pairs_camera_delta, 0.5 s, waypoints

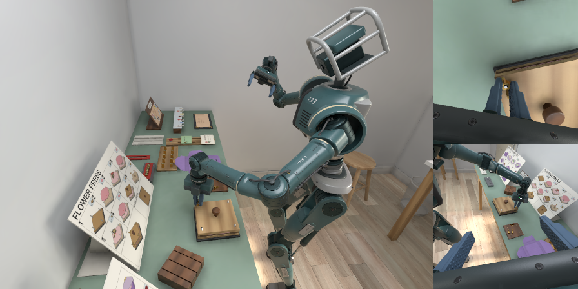R 216 -275 1126, -34 81 -48, -89 -43 -11, 110. L -77 243 952, -5 87 50, 96 19 -23, 13. Base. Camera 754, 5 -86 -51

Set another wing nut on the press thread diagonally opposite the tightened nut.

R: position x=+0 y=+0 z=+0 | L: position x=+0 y=-2 z=-1 rotation rx=-0.1 ry=+0.5 rz=+0.3 grip=+15 | base forward=+0 left=+0 turn_left=+0.0
